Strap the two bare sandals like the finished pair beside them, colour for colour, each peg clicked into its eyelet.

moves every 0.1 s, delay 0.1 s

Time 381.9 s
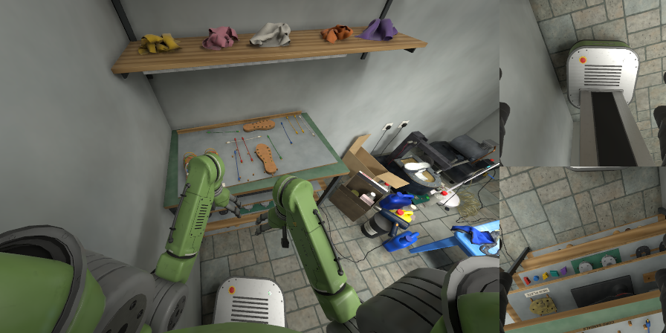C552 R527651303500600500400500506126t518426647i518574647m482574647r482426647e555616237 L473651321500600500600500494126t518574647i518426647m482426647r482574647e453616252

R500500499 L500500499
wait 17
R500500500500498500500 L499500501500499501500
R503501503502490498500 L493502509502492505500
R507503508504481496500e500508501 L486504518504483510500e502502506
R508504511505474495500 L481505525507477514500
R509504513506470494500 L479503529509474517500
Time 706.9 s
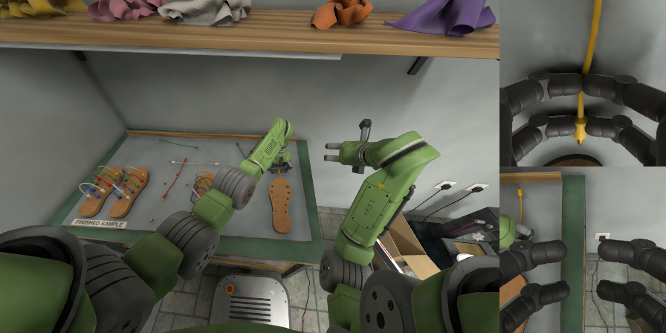C552 R577605352504571570600501493021t519482631i518519631m482519631r482481631e559623266 L537666380510600501599490502000t518506630i518492631m482488629r482509629e491598313

hold
hold
hold
hold
hold
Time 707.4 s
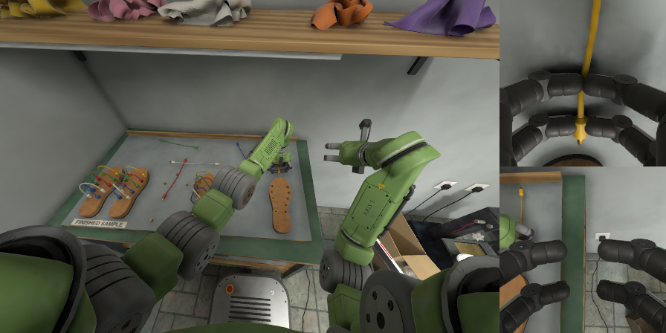C552 R577605352504571570600501493021t519482631i518519631m482519631r482481631e559623266 L537666380510600501599490502000t518506630i518492631m482488629r482509629e491598313

hold
hold
L499497498
L498491499500499500500
L498480500503496500500
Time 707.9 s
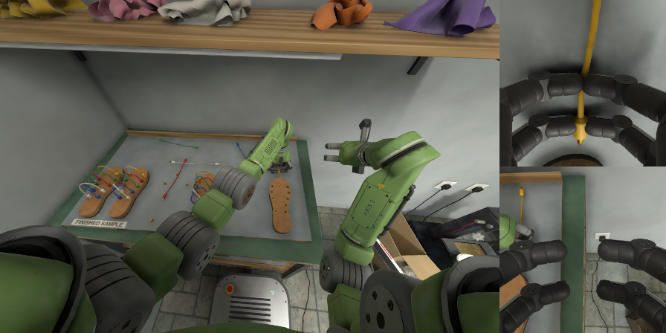C552 R577605352504571570600501493021t519482631i518519631m482519631r482481631e559623266 L537666379510600500599490502000t518506631i518492631m482488629r482509629e491598313

L497471502507492500500
L496467503512486500500t500474475
L494467504517479500500
L493468504521474498500
L492469503524472496500t501475476i500537461
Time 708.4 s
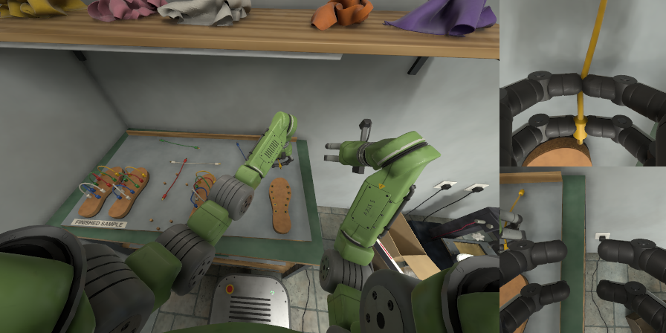C552 R577605352504571570600501493021t519482631i518519631m482519631r482481631e559623265 L536653382508598518597488520000t518506630i518492631m482488629r482509629e489602306

L493470501524473494500
L493472499524474493500m500535467
L493474497525475490500
L493475495527476488500
L493477494527478486500
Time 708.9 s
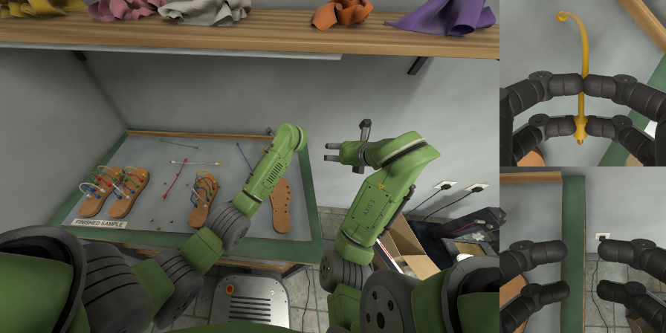C552 R577605352504571570600501493021t519482631i518519631m482519631r482481631e559623266 L532637384500581559576461552000t518506630i518493631m482488629r482509629e486615291

L494480493526480485500
L494482493527482483500
L495483493528484481500
L495485494528486480500
L496487495528488480500
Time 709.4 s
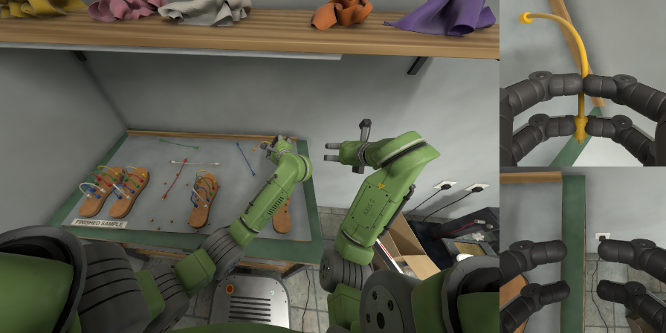C552 R577605352504571570600501493021t519482631i518519631m482519631r482481631e559623266 L529625381493545589540420544000t518506630i518493631m482488629r482509629e482628278

L496489496528491480500
L497490497527493481500
L498493498521495485500
L499495499514497490500
L499498499
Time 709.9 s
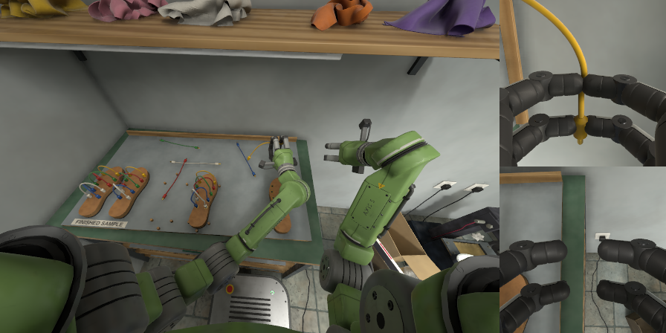C552 R577605352504571570600501493021t519482631i518519631m482519631r482481631e559623266 L527619380486505599504400506000t518506630i518493631m482488629r482509629e478636272

L499499499502500498500
hold
hold
hold
hold
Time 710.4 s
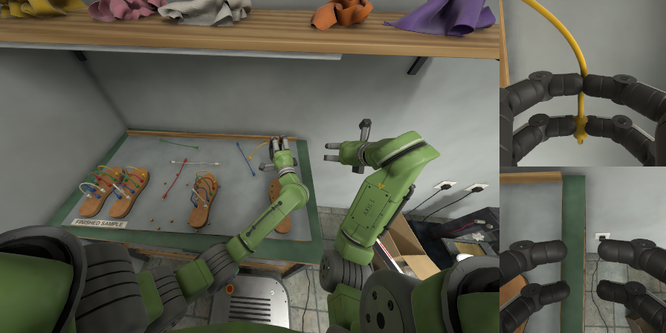C552 R577605352504571570600501493021t519482631i518519631m482519631r482481631e559623266 L527618380486500599500400500000t518506630i518493631m482488629r482509629e478637271

R499495499e500497501 L499496499e500494500
R499488499e500489501 L499488499e500487500
R499479499e500480501 L499479499e500479500
R499474499e500476501 L499474498e500476500
R499472499e500474501 L499473498e500475500
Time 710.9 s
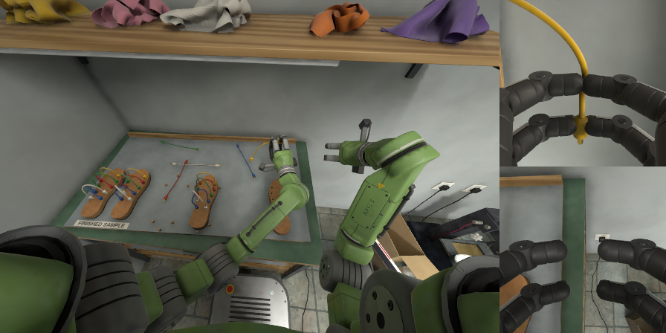C552 R577605352504571570600501493021t519482631i518519631m482519631r482481631e559623266 L527618380486500599500400500000t518506630i518493631m482488629r482509629e478637271

R499476499e499477500 L499477499e500476500
R499483499e499483499 L499483500e500480500
R499492499 L499491499
L499498499
hold
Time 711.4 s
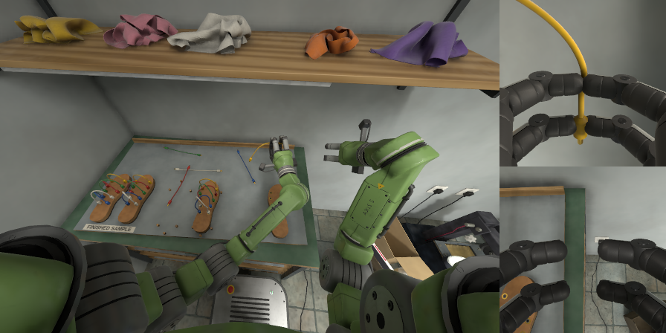C552 R577606352504571570600501493021t519482631i518519631m482519631r482481631e559624266 L527618380485500599500400500000t518506630i518493631m482488629r482509629e478637271

hold
hold
hold
hold
hold
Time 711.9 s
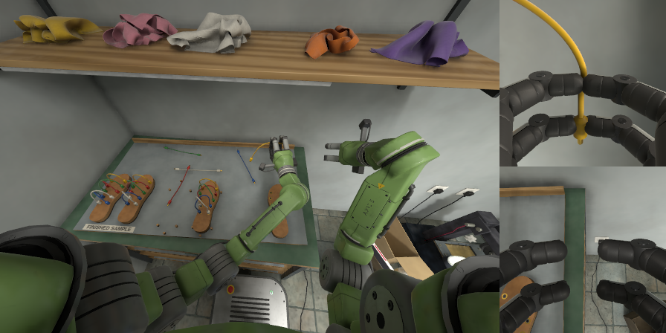C552 R577605352504571570600501493021t519482631i518519631m482519631r482481631e559623266 L527618380486500599500400500000t518506630i518493631m482488629r482509629e478637271

hold
L498503493
L498507486
L497513477
L497517470
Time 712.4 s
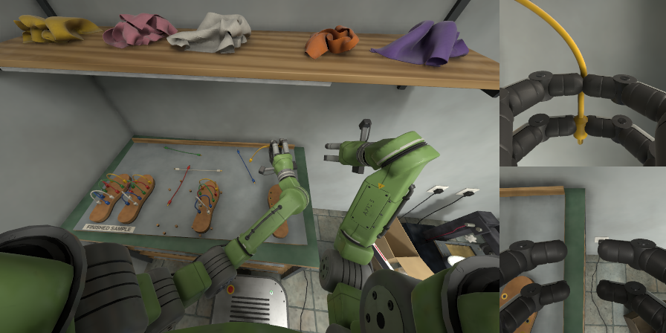C552 R577605352504571570600501493021t519482631i518519631m482519631r482481631e559623266 L527620376486500599500400500000t518506630i518493631m482488629r482509629e477638269

L497523463
L496525460501499501500
L496526460
L498525462500500503500
L502525470498500511500
